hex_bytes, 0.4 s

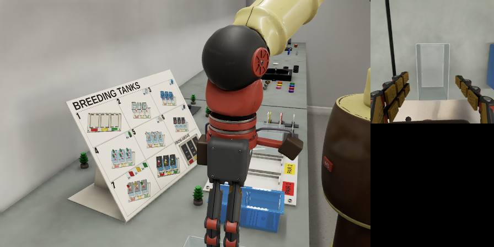R 65 349 441, 1 100 2, 28 -2 96, 99. Base. Camera 479, 0 34 94, 100 1 0

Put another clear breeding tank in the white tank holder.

7FA7FE8498008008003F4800800800
